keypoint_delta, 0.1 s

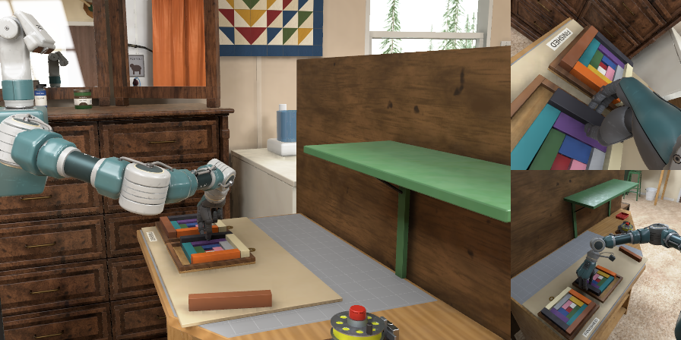R -149 468 1467, 0 100 -1, -31 1 95, 23, tips 15 28 124, 24 66 125, 7 67 125, -10 42 57, -22 41 52. Base. Camera 517, 0 19 98, 100 1 0

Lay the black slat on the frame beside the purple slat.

R500501499501500497499500505t500497500i500502500m500501500r500500500l500500500
